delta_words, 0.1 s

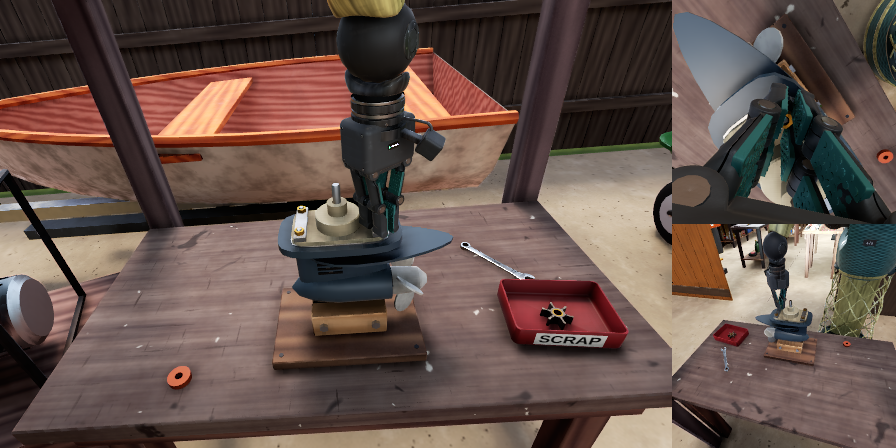R 39 298 446, 0 100 0, -80 0 -59, 7. Base. Camera 553, -4 56 83, 100 7 0

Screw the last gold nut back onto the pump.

R left 1 away 1 open 11 B500500500
